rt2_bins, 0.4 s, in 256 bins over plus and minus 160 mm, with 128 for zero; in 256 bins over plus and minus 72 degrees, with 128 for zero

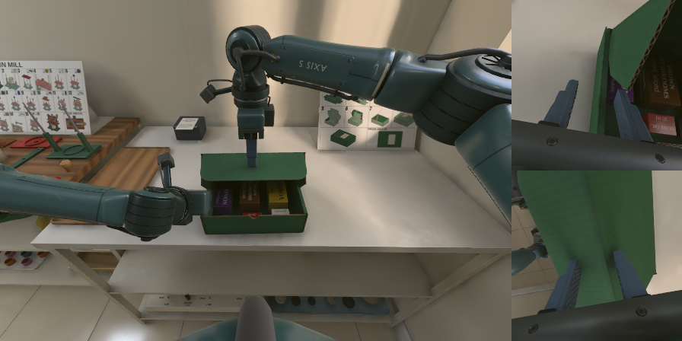R 489 8 221, 0 -1 -100, 100 1 0, 41. L 465 148 108, 76 -4 -65, -4 -100 1, 45. Base. Head 0 39. Camera 115 0 478, 78 0 -63, 0 -100 0

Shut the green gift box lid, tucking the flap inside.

0 127 128 127 128 127 128 141 166 183 139 114 159 117 31 128 128 128 128 128
